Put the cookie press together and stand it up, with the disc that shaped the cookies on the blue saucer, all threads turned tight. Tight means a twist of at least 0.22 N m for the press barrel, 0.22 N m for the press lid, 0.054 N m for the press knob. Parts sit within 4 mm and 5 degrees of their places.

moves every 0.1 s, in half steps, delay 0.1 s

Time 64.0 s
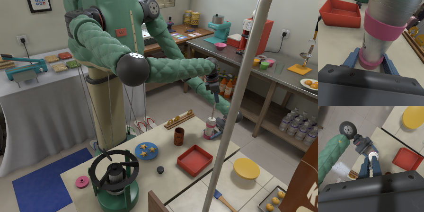C536 R585675501532594492487496401009e472588427 L580737499417540461457499590062e553695624

R493504493506500497500
R496506496
R497506500
hold
hold
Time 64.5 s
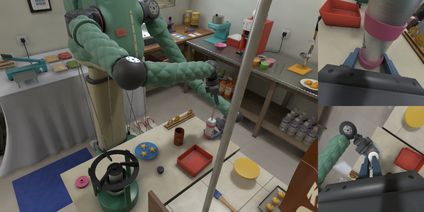C536 R584677500533594496488500401009e470591425 L580737499417540461457499590062e553695624

hold
R496522498
R496548498
R497562500
R496566501
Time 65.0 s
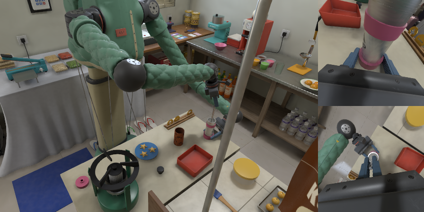C536 R584682500533594496487500401009e470594426 L580737499417540461457499590062e553695624

R496564501e523544522
R496560501
R497550500
R496538501
R497524500
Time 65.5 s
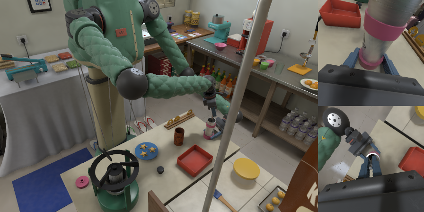C536 R584699500533594496488500401009e471604428 L580737499417540461457499590062e553695624

R496516501
hold
hold
hold
R497498500500500500540
